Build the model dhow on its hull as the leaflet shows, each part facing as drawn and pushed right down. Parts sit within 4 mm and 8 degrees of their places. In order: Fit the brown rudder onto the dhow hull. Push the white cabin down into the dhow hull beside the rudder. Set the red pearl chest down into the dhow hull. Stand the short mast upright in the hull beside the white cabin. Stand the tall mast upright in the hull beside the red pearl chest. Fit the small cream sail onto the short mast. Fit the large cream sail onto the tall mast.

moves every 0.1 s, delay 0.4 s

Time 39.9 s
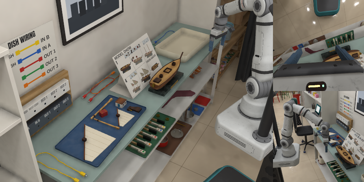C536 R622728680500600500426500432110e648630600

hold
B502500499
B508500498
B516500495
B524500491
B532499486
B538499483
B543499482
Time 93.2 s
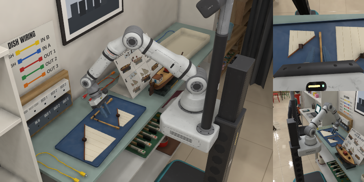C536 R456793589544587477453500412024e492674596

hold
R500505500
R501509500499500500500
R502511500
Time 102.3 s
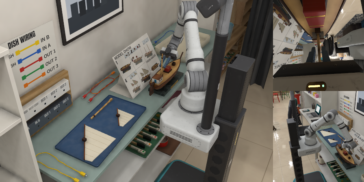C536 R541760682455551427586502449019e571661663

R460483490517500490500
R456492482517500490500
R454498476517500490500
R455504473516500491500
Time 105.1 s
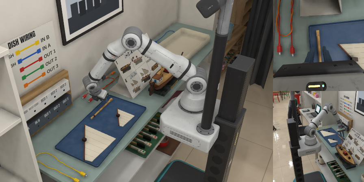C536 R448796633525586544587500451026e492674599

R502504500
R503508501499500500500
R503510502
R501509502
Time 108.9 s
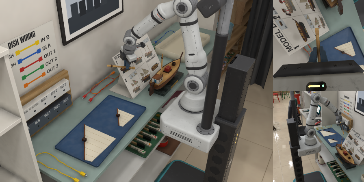C536 R487740652484595526548531418009e563628597

R538478532496511513500
R538481533497511514500
R539486535497511514500
R540490536496511514500
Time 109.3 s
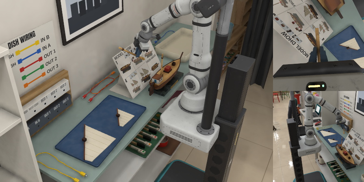C536 R501729662471592525531534411009e574627591

R540494537496511514500
R539499538496512514500
R539504538496512514500
R538509538496512515500
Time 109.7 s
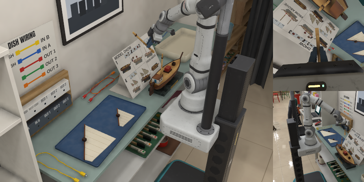C536 R520720677454585526506532406009e577627587

R537515536497512515500
R535521533497512515500
R532526531496512515500
R530530529496512515500
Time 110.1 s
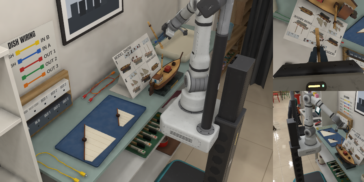C536 R536720693441575530484525405009e576627599

R527535525496512515500
R524538521496511514500
R519540516497508511500
R515539512499506507500
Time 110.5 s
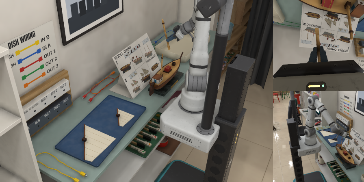C536 R551729707431563537463514408009e582632620

R509533506
R505525502
R501513500499500500500
R500504500
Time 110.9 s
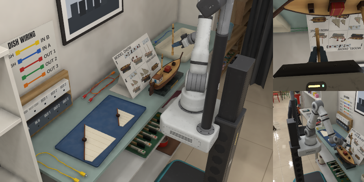C536 R561746716426551544450501414009e590642639

hold
hold
R500500500
R501502500501499500500
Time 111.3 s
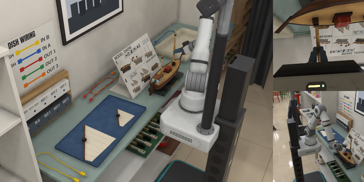C536 R563754717426550545448500415009e592645644

R502503500502498500500
R503504500502497501500
R502505500
R501506500
R500505500
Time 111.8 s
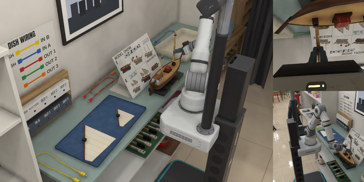C536 R563755717426550545449500414009e593646645

R500504500
R500505500
R500505500
R500505500
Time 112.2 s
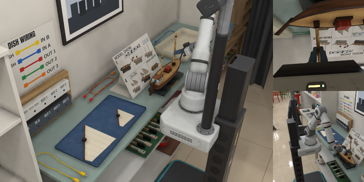C536 R563757717424549544451501413009e594648648

R500504500
R500504500
R500505500
R500505500
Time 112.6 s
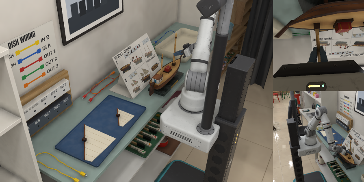C536 R563759717424549544451501413009e595649649

R500505500
R500504500
R500503500
hold
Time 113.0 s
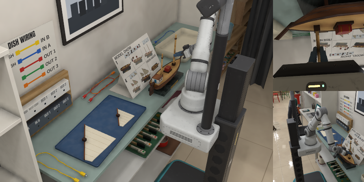C536 R563761717424549544451501413009e595651650

hold
R500500500500500500500
hold
hold
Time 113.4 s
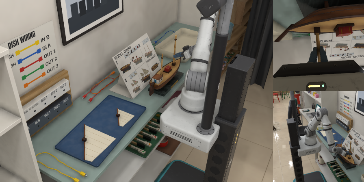C536 R563762717424548544451501413009e595651651

hold
R500500500500500500511
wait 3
R501499500
R507495496500500499500
R514490491
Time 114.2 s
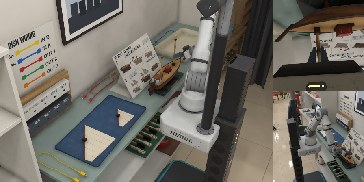C536 R563762717424548544451501413020e595651651

R519482484499500498500
R521475478497500496500
R514469472495500492500
R504466466493500488508
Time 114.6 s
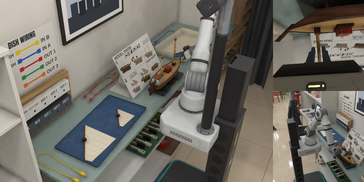C536 R565761716425549544451502413020e597650649

R492469463492499485500
R483474461491499484500
R475481461490500484500
R470487462490500484500
